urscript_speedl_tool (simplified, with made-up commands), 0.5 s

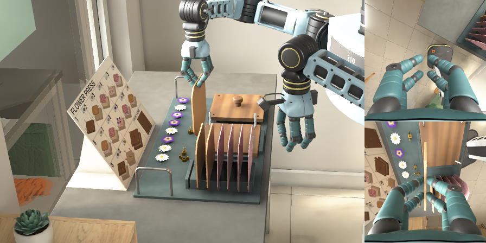R 8 763 1698, 1 100 -4, 97 -2 -25, 0, tips 19 -7 131, 19 8 131, -19 8 131, -19 -8 131. L 223 712 1216, 0 100 0, -27 0 96, 8, tips 19 12 131, 19 -12 131, -19 -12 131, -19 12 131. Base. Camera 1028, -2 47 88, 100 5 0

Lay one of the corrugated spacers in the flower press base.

right: speedl(in_tool([0.082, 0.057, 0.033, -0.39, -0.40, 1.16]), a=5)
right: rq_move(255)
right: set_thumb([0.000, 0.000, 0.000])
right: set_index([0.000, 0.000, 0.000])
right: set_middle([0.000, 0.000, 0.000])
right: set_ring([0.000, 0.000, 0.000])
left: speedl(in_tool([0.000, 0.000, 0.000, 0.00, 0.00, 0.00]), a=5)
left: rq_move(238)
left: set_thumb([0.000, 0.000, 0.000])
left: set_index([0.000, 0.000, 0.000])
left: set_middle([0.000, 0.000, 0.000])
left: set_ring([0.000, 0.000, 0.000])
set_base([0.000, 0.000, 0.000])
